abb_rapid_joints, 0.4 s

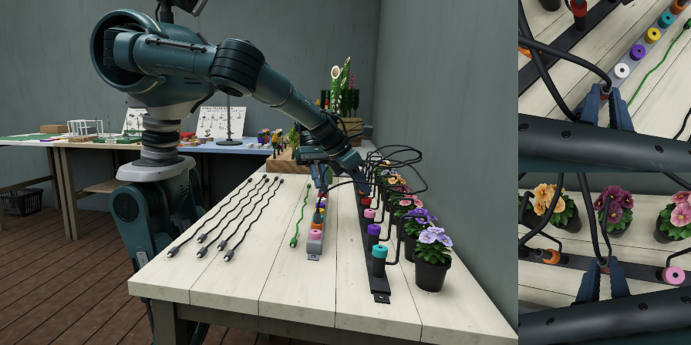R joints 81 21 -108 81 51 -45 62, 599 -39 93, 55 21 -81, 35 -94 -1, 14. L joints 74 38 -105 100 65 -33 13, 483 47 74, 30 -52 -80, -86 -51 1, 14. Torso joints 494. Base. Camera 527 -896 322, -24 95 -22, 97 24 0
T_ROB_R: MoveAbsJ [81.1,20.6,-108.3,81.1,50.9,-44.7,62.1], vmax, fine, tool0;
T_ROB_R: g_MoveTo 14.3;
T_ROB_L: MoveAbsJ [74.2,37.7,-104.5,100.0,64.5,-32.9,13.0], vmax, fine, tool0;
T_ROB_L: g_MoveTo 14.3;
Set_torso [494.1];
Set_base [0.0,0.0,0.0];

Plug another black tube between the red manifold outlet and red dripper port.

T_ROB_R: MoveAbsJ [80.5,19.9,-108.6,79.6,51.9,-44.6,61.0], vmax, fine, tool0;
T_ROB_R: g_MoveTo 0.3;
T_ROB_L: MoveAbsJ [73.8,37.2,-104.9,98.8,65.7,-32.7,11.8], vmax, fine, tool0;
T_ROB_L: g_MoveTo 0.3;
